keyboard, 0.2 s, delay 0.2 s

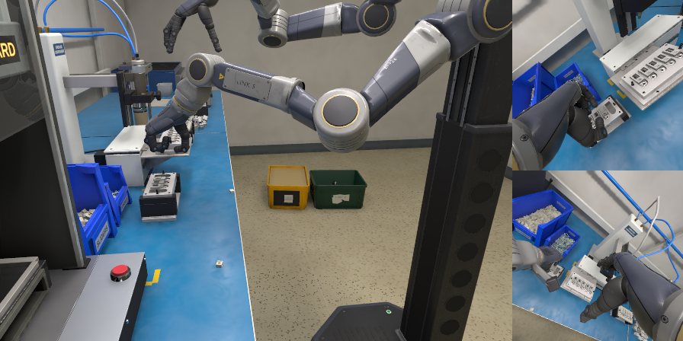R -154 48 954, 0 100 0, -99 0 -11, 96, tips 15 -12 123, 21 106 124, 4 106 125, -13 107 122, -28 104 102. L -210 286 836, 2 98 17, 100 -1 -7, 11, tips 17 -28 106, 18 -66 108, 6 -43 74, -10 -40 66, -21 -39 59. Camera 413, 0 37 93, 100 1 0

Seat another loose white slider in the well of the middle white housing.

L> d26 f17 w9 i2 e12 l1
